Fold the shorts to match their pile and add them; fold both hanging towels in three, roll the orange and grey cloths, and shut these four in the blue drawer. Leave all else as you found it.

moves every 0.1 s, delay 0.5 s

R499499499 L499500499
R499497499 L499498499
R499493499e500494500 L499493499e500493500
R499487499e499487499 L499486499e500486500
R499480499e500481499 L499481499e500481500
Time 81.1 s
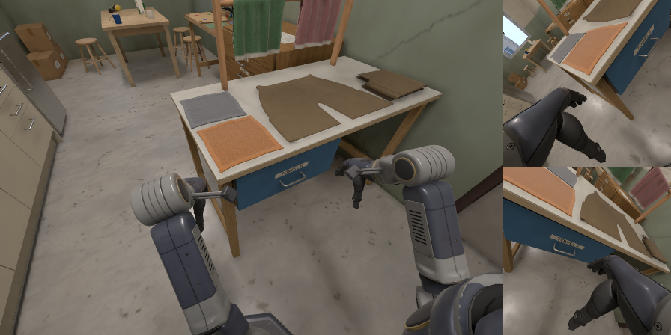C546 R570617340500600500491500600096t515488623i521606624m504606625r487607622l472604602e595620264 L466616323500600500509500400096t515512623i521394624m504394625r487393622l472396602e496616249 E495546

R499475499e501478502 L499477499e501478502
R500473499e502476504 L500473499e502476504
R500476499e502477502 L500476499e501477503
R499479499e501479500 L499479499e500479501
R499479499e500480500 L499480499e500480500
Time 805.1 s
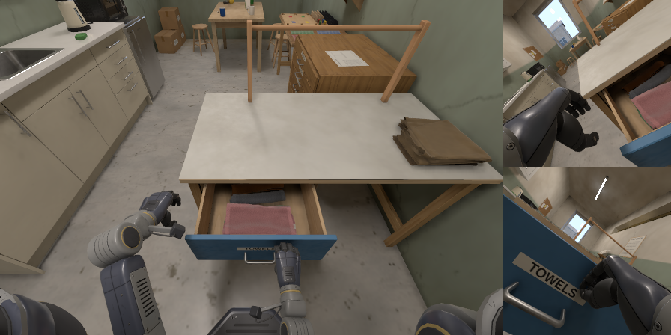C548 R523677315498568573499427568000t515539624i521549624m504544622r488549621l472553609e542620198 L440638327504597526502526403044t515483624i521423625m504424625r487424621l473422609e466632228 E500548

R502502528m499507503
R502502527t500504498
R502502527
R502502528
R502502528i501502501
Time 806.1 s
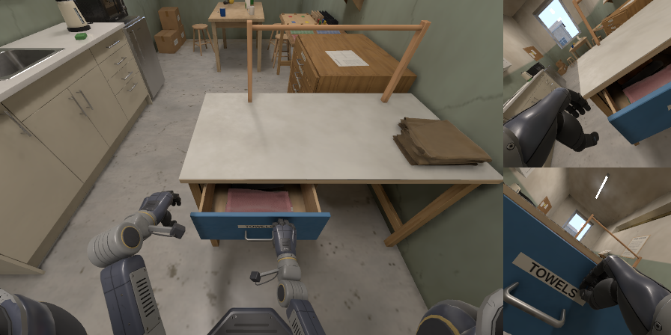C548 R523677336498568573499427568000t515539623i521549624m504544622r488549621l472553609e541629214 L440638327504597526502526403044t515483624i521423625m504424625r487424621l473422609e466632228 E500548

R502502527
R502501525t501504499
R502501523
R502501521
R502501519t500504499
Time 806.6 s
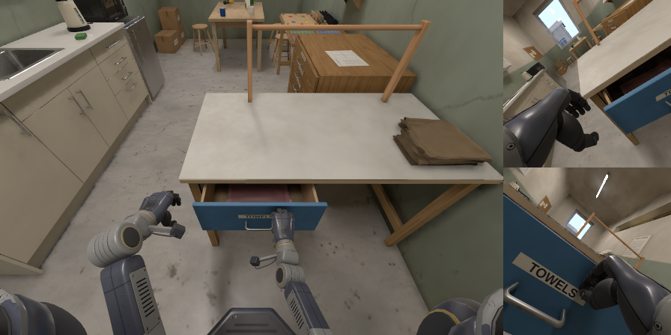C548 R523677346498568573499427568000t515538623i521548624m504544622r488549621l472553609e542633223 L440638327504597526502526403044t515483624i521423625m504424625r487424621l473422609e466632228 E500548

R502501517
R502501515
R502502513
R502502511
R502502510t500503499
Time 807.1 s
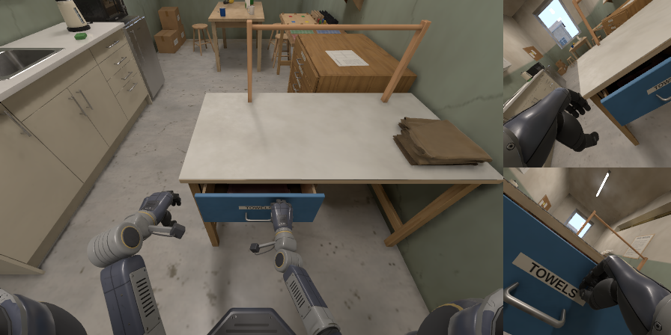C548 R523677356498568573499427568000t515538624i521548624m504543621r488549621l472553609e548635233 L440638327504597526502526403044t515483624i521423625m504424625r487424621l473422609e466632228 E500548

R502502509e517499515
hold
R502502506
hold
hold
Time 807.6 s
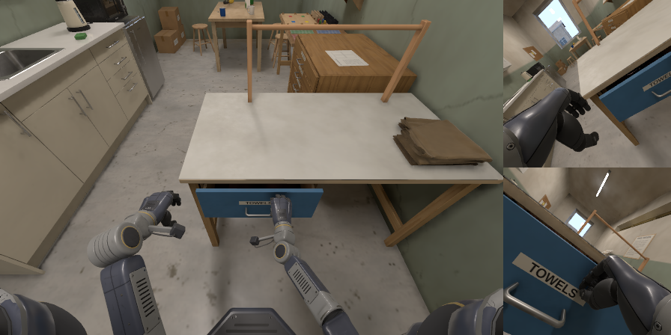C548 R523677361498568573499427568000t515538624i521548624m504543621r488549621l472553609e557636240 L440638327504597526502526403044t515483624i521423625m504424625r487424621l473422609e466632228 E500548

hold
R502502506
R502502508
R502502510
R502501510
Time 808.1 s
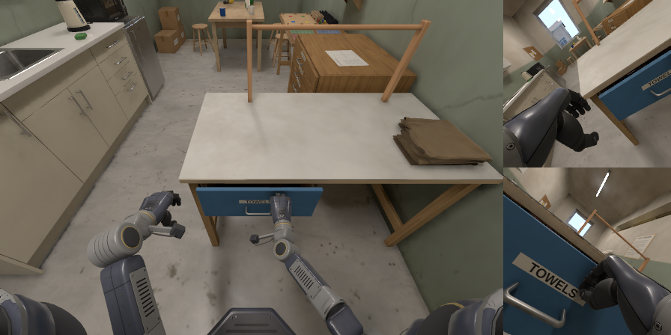C548 R523677362498568573499427568000t515538624i521548624m504543621r488549621l472553609e559636242 L440638327504597526502526403044t515483624i521423625m504424625r487424621l473422609e466632228 E500548

R502501510
R502502510i501503501
R502502510
R502502510
R502502511i500503501
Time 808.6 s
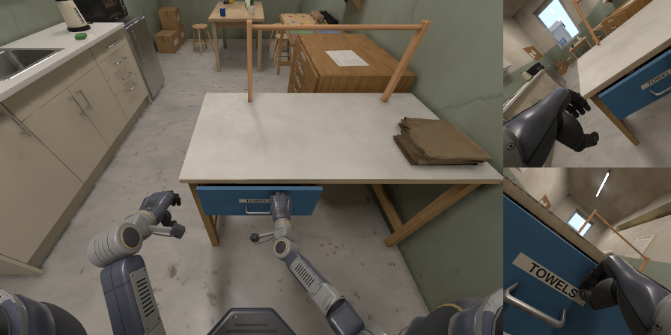C548 R523677363498568573499427568000t515538624i521548624m504543621r488549621l472553609e561635245 L440638327504597526502526403044t515483624i521423625m504424625r487424621l473422609e466632228 E500548

R502501511
R502501511
R502502511
R502502511
R502501510
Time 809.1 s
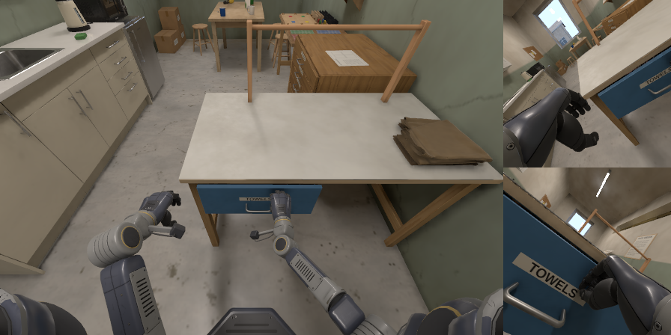C548 R523677366498568573499427568000t515538624i522548624m504543621r488549621l472553609e563635249 L440638327504597526502526403044t515483624i521423625m504424625r487424621l473422609e466632228 E500548

R502501510
R502502510
R502502510
R502502510
R502502510
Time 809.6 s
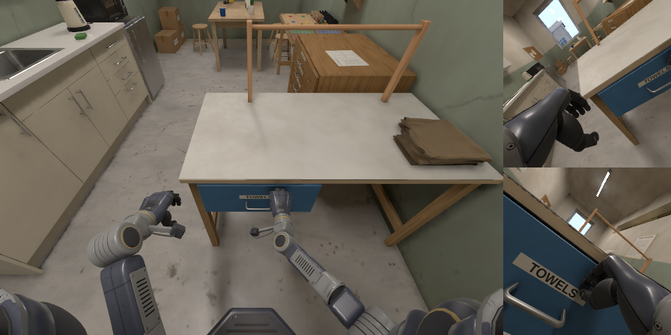C548 R523677368498568573499427568000t515538624i521548624m504543621r488549621l472553609e564634252 L440638327504597526502526403044t515483624i521423625m504424625r487424621l473422609e466632228 E500548

R502502510
R502502509
R502502509
R502502510
R502502510m499507504
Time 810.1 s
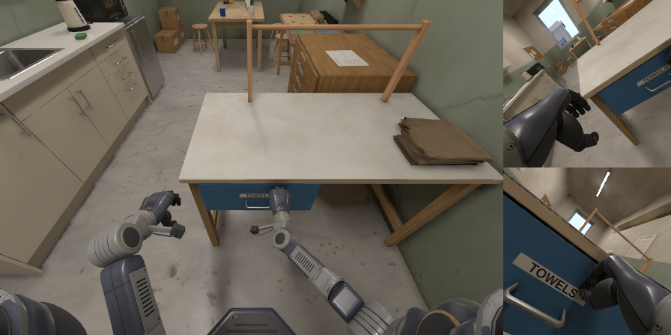C548 R523677370498568573499427568000t515538624i521548624m504543621r488549621l472553609e565634255 L440638327504597526502526403044t515483624i521423625m504424625r487424621l473422609e466632228 E500548

R502502511
R502502512
R502502513
hold
R500502502500500500500i501505502
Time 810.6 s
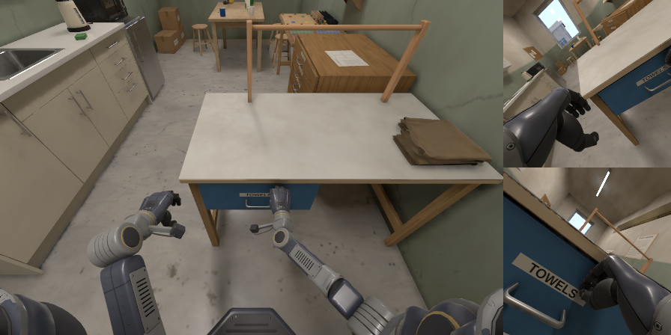C548 R522677371498568573499427568000t515538624i521548624m504543621r488548620l472553609e565634256 L440638327504597526502526403044t515483624i521423625m504424625r487424621l473422609e466632228 E500548

Rt500504498i501506502
hold
Ri501504501
hold
hold
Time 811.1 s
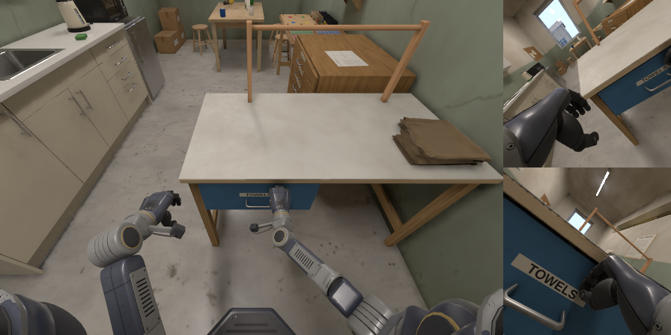C548 R522677371499568574500426568000t515537624i521548624m504543622r488549621l472553609e565634256 L440638327504597526502526403044t515483624i521423625m504424625r487424621l473422609e466632228 E500548

R500500497499499500500
R501500490498499500500
R501500485i500500501
R501499482499499500500t501517494i498491497m500497498
R501498481t504531484i497482491m501492495
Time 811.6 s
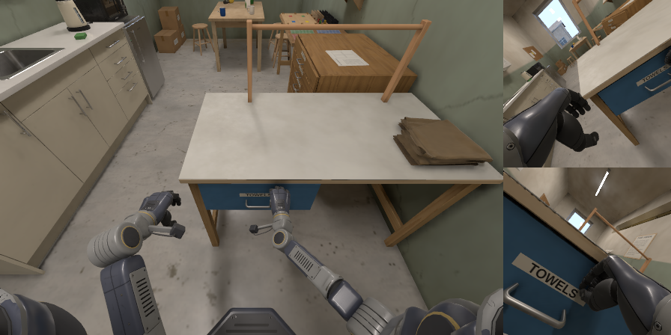C548 R522677370499568574499426568000t515538623i522549624m504544622r488549621l472553609e565634255 L440638326504597526502526403044t515483624i521423625m504424625r487424621l473422609e466632227 E500548

R500498482t506537478i497478488m502490494
R500498484499499500500t505527485i498482491m501493496
R500499485t504517491i499487494m500494497
R501500489499500499500t501509495i500491497m498496499
Rt501500499i501496499m501499500
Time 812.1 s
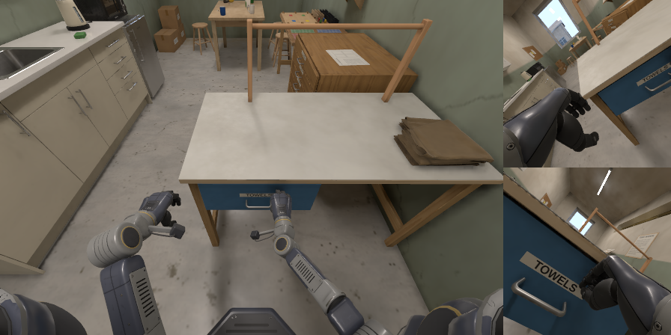C548 R523677361498569572499428569000t514547620i521550625m503549624r487551622l472553609e559636242 L440638326504597525502525403044t515483624i521423625m504424625r487424621l473422609e466632227 E500548

Rt500492502i500501501m501502501
hold
Rt499494501i500501500r500501500 Lt500505500i500496500m500495500r500495500l500495500
R502497494499500500500t499483504i501511503m499514504r499514503l497512502 Lt500513500i500487500m500487500r500487500l500490500
R505495489498500500500t499464505i502536503m499538505r499534505l496530501 L500500498t500521500i500480500m500479500r500482500l500484497
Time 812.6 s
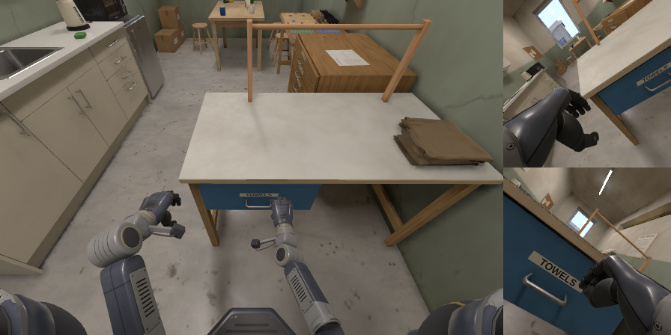C548 R523676356498570571498429570000t514547620i523551626m503549625r487551622l472553609e546635231 L440639326504597525502525403044t515483624i521423625m504424625r487424621l473422609e466632227 E500548

R507494486497500501500t501453502i501548500m500550501r499546501l499543496 Lt500525499i500478500m500476500r500475500l500482494
R508493485497500501500t501458497i500541497m501538498r501536499l502537492 L500500498m500482500
R509492484496500500500i497527494r502520497l503520494 L500500498i500492499l500492496
R510491483496500500500t501489497m501510497r501513497l503510495 L500500498i500497499
R511490483496500500500l501505497 L500500498r500499500l500498499
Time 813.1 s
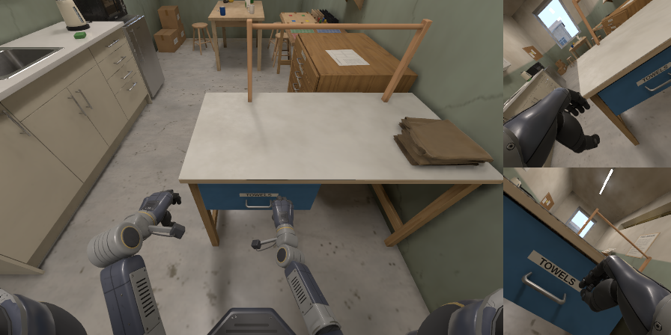C548 R524676354498571570498430571020t513528625i524562628m503564629r486564625l469565611e544634228 L440639326504597525502525403067t515494625i521411625m504412625r487412622l473411609e466632227 E500548

R511489483495500500500 L500501498l500499500
R512489483495500500500t500501500m500501499 L500501498
R513488483495500500500i500504499 L500501498i500498499l499499500
R514487485495500500500t500501501 L500500498
R515487487494500500500 L500500498
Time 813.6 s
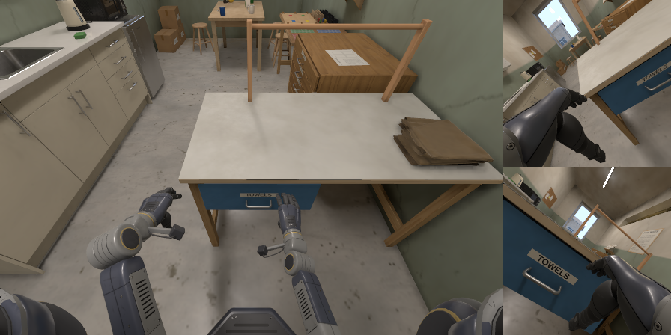C548 R529672345497576565498435576096t515486622i522602625m504605626r487605623l472603603e541631218 L440639325504597525502525403096t515512623i521396625m504394625r487394622l473398603e467632226 E500548

R516486489494500500500i499501500 L499500498l500499499
R516486490494500501500 L499501498
R516485491494500501500 L500501498
R517484492494500500500 L500501498
R517484492493500500500
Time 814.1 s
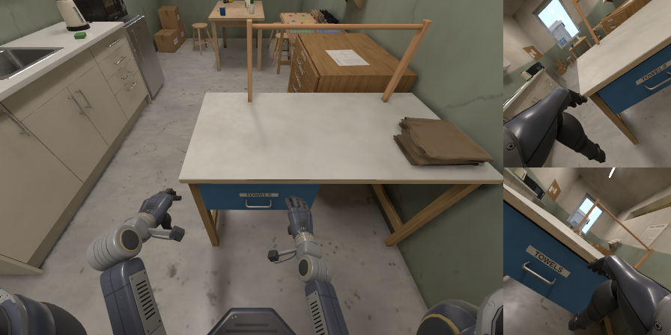C548 R536665337497583556498444583096t515487623i522606624m504606625r487607622l472604602e539628210 L440640325504597525502525403096t515512623i521398625m504394625r487393622l472397603e468631226 E500548

R516484492493500501500 L499501498
R516484493494499501500
R515484494494499500500 L500501498
R515485494494500500500
R515485494495500501500 L499500498
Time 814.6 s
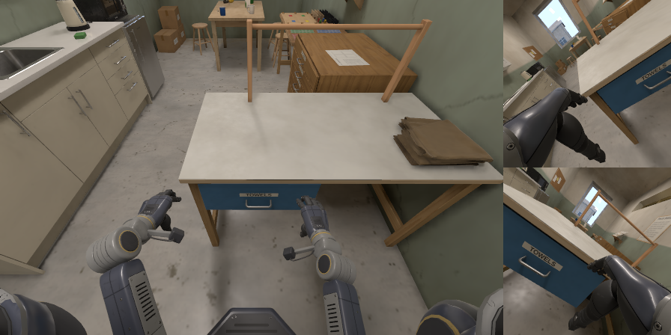C548 R545658332496589546498454589096t515487623i521604625m504606625r487607622l472604602e538627209 L440640324504597526502525403096t515512623i521398626m504394625r487393622l473399604e469631225 E500548

R513486495495500501500
R512486496495500500500 L499501499
R510487496496500500500
R509489496497500500500
R505494497
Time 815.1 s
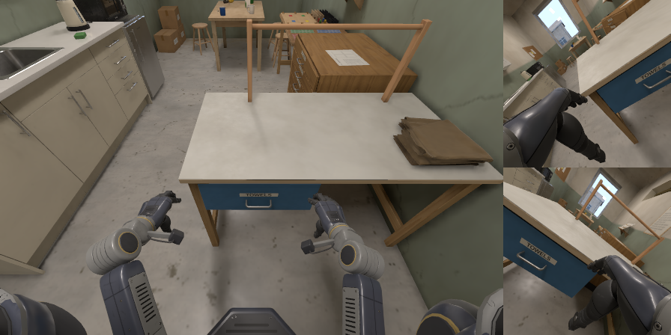C548 R553649328494593536498464593096t515487623i521604625m504606625r487607622l472604602e539629213 L440641324504597525502525403096t515512623i521398626m504394625r487393622l473399604e469630225 E500548

hold
hold
R500499499
hold
hold
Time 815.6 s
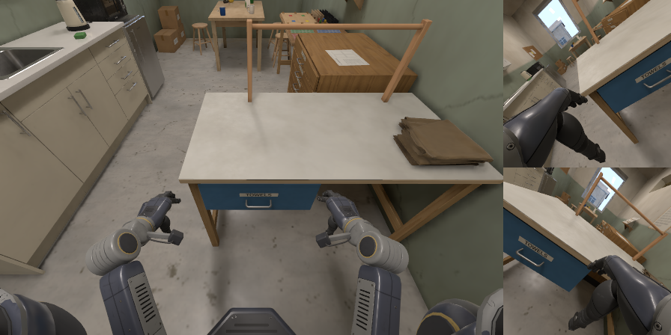C548 R558644327494595530498470595096t515487623i521604625m504606625r487607622l472604602e541631219 L439641324504597525502525403096t515512623i521398626m504394625r487393622l473399604e470630225 E500548

hold
hold
hold
hold
hold
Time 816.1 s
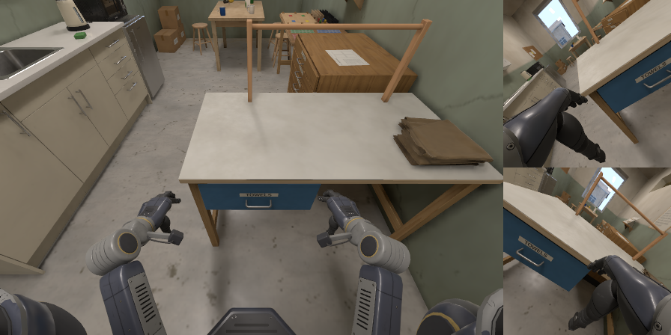C548 R558644326494595530498470595096t515487623i521604625m504606625r487607622l472604602e541631219 L439641324504597525502525403096t515512623i521398626m504394625r487393622l473399604e470630225 E500548

hold
hold
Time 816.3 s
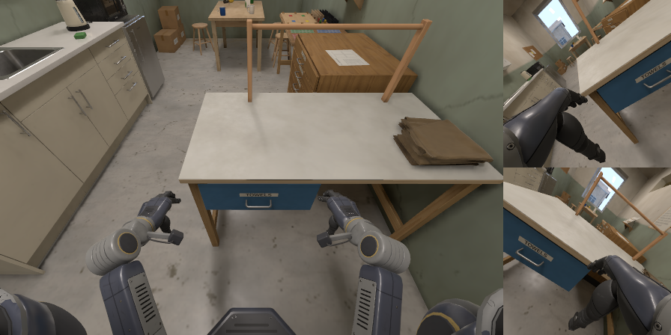C548 R558644326494595530498470595096t515487623i521604625m504606625r487607622l472604602e541631219 L439641324504597525502525403096t515512623i521398626m504394625r487393622l473399604e470630225 E500548

hold
hold
hold
hold
hold
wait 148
done
